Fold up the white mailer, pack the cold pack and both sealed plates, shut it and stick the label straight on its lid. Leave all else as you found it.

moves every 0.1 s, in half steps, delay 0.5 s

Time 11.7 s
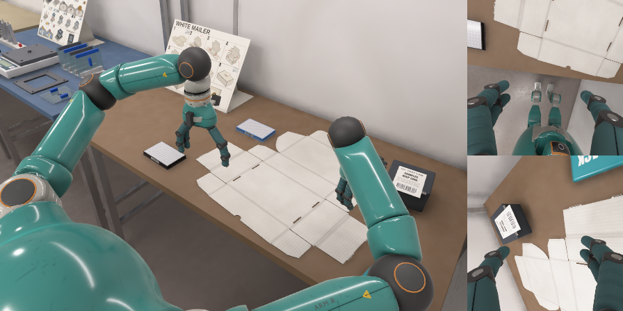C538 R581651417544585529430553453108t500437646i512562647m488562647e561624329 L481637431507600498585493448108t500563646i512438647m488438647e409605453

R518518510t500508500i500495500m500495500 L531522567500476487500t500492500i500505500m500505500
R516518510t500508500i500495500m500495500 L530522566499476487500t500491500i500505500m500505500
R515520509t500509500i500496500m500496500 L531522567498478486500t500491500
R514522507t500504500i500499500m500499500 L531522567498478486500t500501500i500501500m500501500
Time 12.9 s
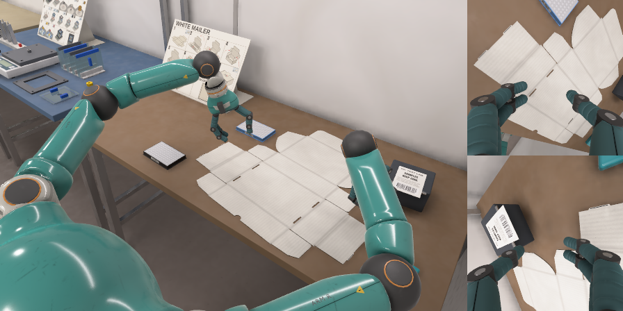C538 R592664423544585529429553453060t500459645i512536646m488536646e560630333 L502651476537593505593463497059t500541645i512465646m488465646e410617456

R503520501 L523530555499478487500
R503518501 L520540548500484489500
R503516501 L516552539499490494500
R503514501 L512560525
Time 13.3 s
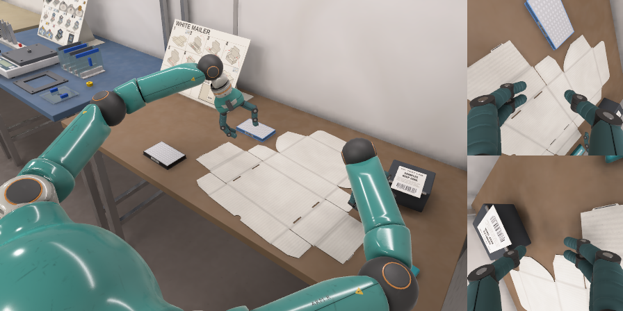C538 R593670423544585529429553453059t500461645i512537646m488537646e560632333 L509656491544589511588454513059t500539646i512463647m488463647e416621455

R502510499 L508562512502498499500
R502510499 L503552507
R500508500 L502536504
L501518502
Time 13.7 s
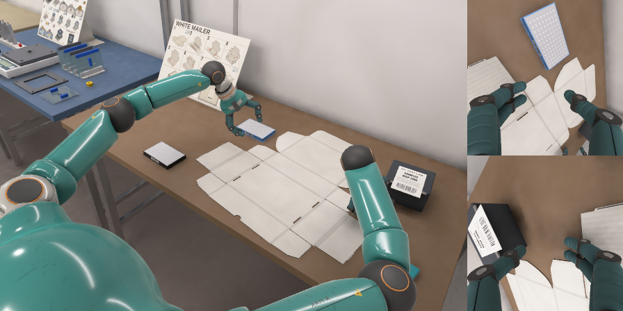C538 R593674424544585529429553453060t500461645i512538646m488538646e560634333 L513664502550585516581448526059t500539646i512463647m488463647e422627454

hold
Ri500501501m500501501 Li500499500m500499500
Rm500502501
R496506502i500502501 L498504496m500498500
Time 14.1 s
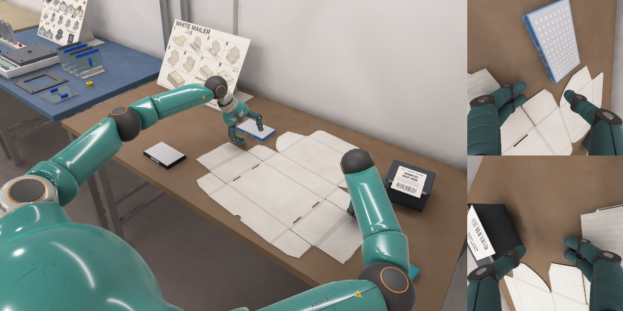C538 R594676424544585529429553453059t500461645i512537646m488537646e560635333 L515676505550585517580447527059t500539646i512463647m488463647e423632454

R472506497500498500500 L492506468i500498500
R445508490i500503501m500503501 L480506441500498500500
R437506472500496500500i500505501m500504501e510496465 L459506429500496500500m500496501
R443506456m500505501e513492452 L445508426498496501500i500496501
R453508449498496501500i500506500m500506500 L441508432498496501500m500495501
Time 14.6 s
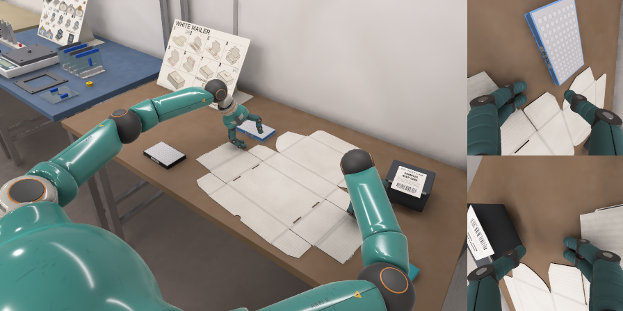C538 R593676424544585529429553453058t500461645i512536646m488536646e560635333 L515677505550585517580447527058t500539646i512464646m488464646e422633454

R456508452498494501500i500506500m500506500 L442508436498494501500m500495501
R459508459499494503500i500507500 L446508443498494501500i500495501m500494501
R463508462499494503500i500507500m500507500 L450508448498496501500m500493501
R467508467498496501500i500507500 L454508453498496501500i500494501
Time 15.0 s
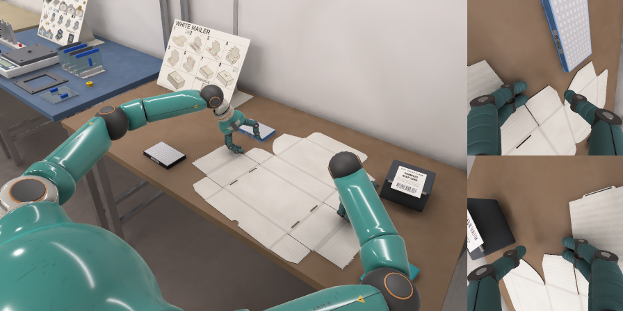C538 R583676420544584531430554452057t500461645i512535647m488535647e563634326 L509677493550585519580447528057t500539646i512464646m488465646e406631458

R472508471498496501500 L458508455498494501500m500492501
R475508478498494501500i500507500 L463508462i500493500m500491500
R479508483500494500500m500506501 L467510467498496501500
R484508490500494500500i500507501 L471510474499494503500i500493500m500491500
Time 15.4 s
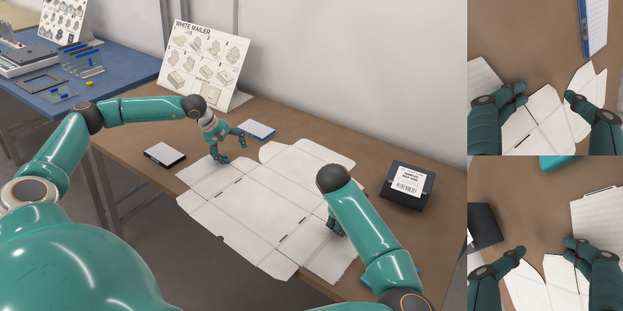C538 R574676410542585532432553450058t500461645i512536647m488536647e564633317 L497677480550584521578446531057t500539646i512464647m488465647e391629459

R487508495m500507501 L475510478499494503500
R493510499498496501500 L483510486498496501500i500493501m500490501
R496510500 Li500493501
L497510497i500492501
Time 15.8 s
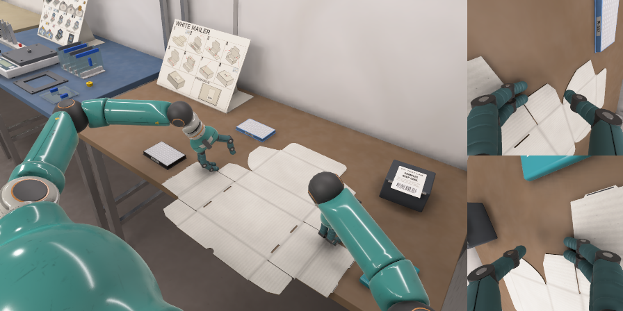C538 R569676404541585534434553447059t500461645i512537646m488537646e565633313 L488676472549584522577446534058t500539646i512464647m488464647e383628459

Lm500490501
Ri500507501
Lm500489501
R498504501i500508501 L497504499i500492501
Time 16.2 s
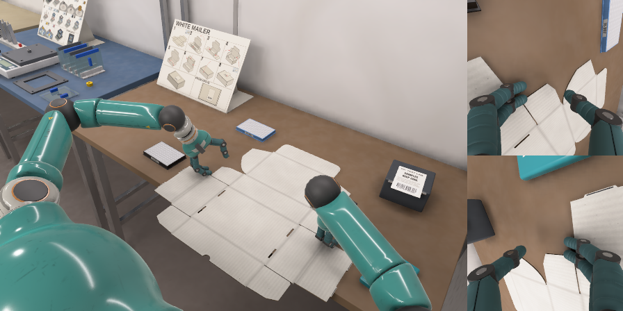C538 R567676404540585535436553445059t500461645i512537647m488537647e565632312 L484676468548584524576446537058t500539646i512463646m488464646e381627458

R503478503 L496478506
R508446503 L496448511i500492501e499470498
R498424496i500500499m500500499 L497426499i500500499m500498500
R486430489i500495499m500496499 L494428483i500505499m500506499
R488458492i500494499m500495499 L495458485i500506499m500508499
Rm500496500
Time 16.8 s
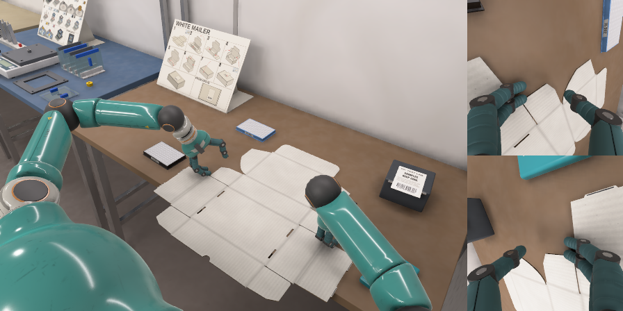C538 R567675404540585535436553444061t500461645i512539647m488539647e565632312 L484676468548585523576447537061t500539646i512461647m488461647e380627458

L500500500
Lm500502500
Li500501500
hold
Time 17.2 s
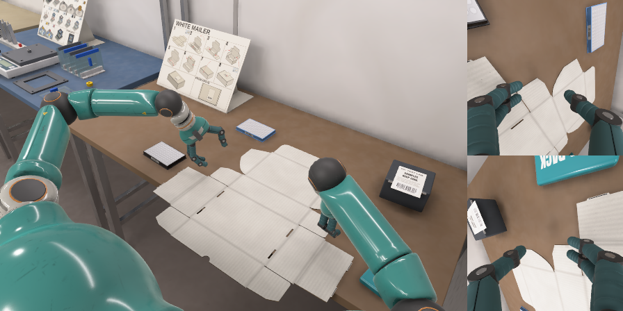C538 R566661403540585535436553444063t500461645i512541647m488541646e565626312 L483662467548584524576447537063t500539646i512459647m488457647e380621457

B498502505
B492508519
L498500501 B483516537
B477521549
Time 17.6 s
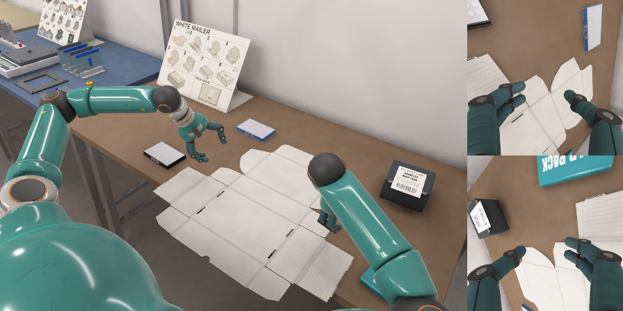C538 R566661403540585535436553444060t500461645i512538646m488538646e565626313 L483661467548585523576447537060t500539646i512461646m488462646e380620457

B477521550
B482517539
B490509521
hold
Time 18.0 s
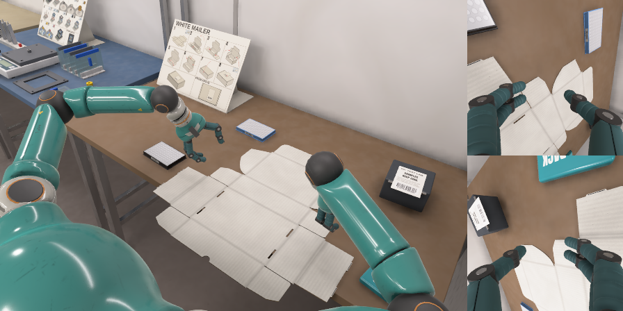C538 R561661408538585536438553442060t500461645i512538646m488538646e560626320 L476662469546585525575447540059t500539646i512462646m488462646e368621454

hold
hold
hold
hold
